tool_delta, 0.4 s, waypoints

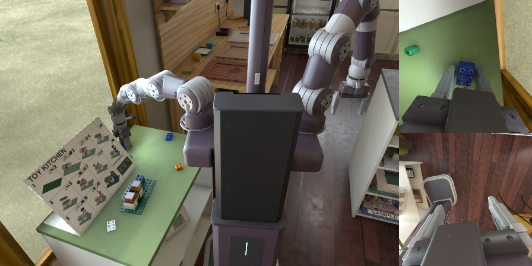R 571 640 964, 0 100 0, 99 0 -12, 94. L -445 927 1158, 0 100 0, -67 1 74, 46. Base. Camera 945, -3 60 80, 100 5 0

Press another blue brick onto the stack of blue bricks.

L500499499500500500454 B500500500
